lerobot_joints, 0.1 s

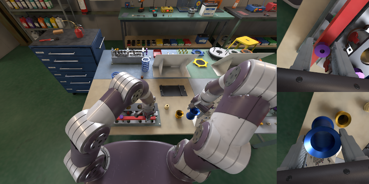R joints 31 6 27 113 0 35 23, 329 -353 1005, 0 1 -100, 81 58 0, 61. L joints -41 28 35 91 0 25 -24, 350 -59 886, 0 0 -100, 90 43 0, 37. Torso joints 738. Base. Head 0 52. Camera 17 -2 1607, 61 0 -79, 0 -100 0
{"right_j1.pos": 31.4, "right_j2.pos": 6.2, "right_j3.pos": 26.7, "right_j4.pos": 112.7, "right_j5.pos": 0.3, "right_j6.pos": 34.6, "right_j7.pos": 22.7, "right_grip.pos": 65, "left_j1.pos": -40.5, "left_j2.pos": 28.3, "left_j3.pos": 35.2, "left_j4.pos": 91.0, "left_j5.pos": -0.1, "left_j6.pos": 25.4, "left_j7.pos": -24.0, "left_grip.pos": 40, "t1.pos": 737.6, "forward.pos": 0.0, "left.pos": 0.0, "turn_left.pos": 0.0, "pan.pos": -0.1, "tilt.pos": 52.0}

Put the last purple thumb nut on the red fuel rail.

{"right_j1.pos": 31.4, "right_j2.pos": 6.2, "right_j3.pos": 26.7, "right_j4.pos": 112.7, "right_j5.pos": 0.3, "right_j6.pos": 34.6, "right_j7.pos": 22.7, "right_grip.pos": 54, "left_j1.pos": -40.5, "left_j2.pos": 28.4, "left_j3.pos": 35.2, "left_j4.pos": 91.0, "left_j5.pos": 0.1, "left_j6.pos": 25.5, "left_j7.pos": 3.9, "left_grip.pos": 40, "t1.pos": 737.7, "forward.pos": 0.0, "left.pos": 0.1, "turn_left.pos": 0.0, "pan.pos": 0.1, "tilt.pos": 52.0}
